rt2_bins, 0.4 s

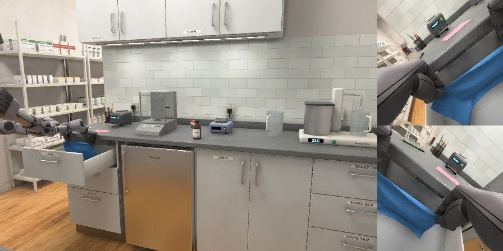R 784 -82 843, 25 2 -97, 97 5 25, 0, tips 14 37 124, 21 48 125, 5 48 126, -11 47 121, -28 49 110. L 782 115 844, 24 -1 -97, -97 5 -24, 0, tips 13 -41 124, 21 -51 126, 5 -50 127, -11 -47 122, -28 -49 110. Base. Camera -797 -1432 1328, 92 34 -18, 35 -94 -1

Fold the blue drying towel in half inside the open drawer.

0 97 128 120 124 165 127 255 128 128 128 128 128 128 128 128 128 128 128 128 128 128 128 97 128 120 129 152 128 255 128 128 128 128 128 128 128 128 128 128 128 128 128 128 128 128 128 128
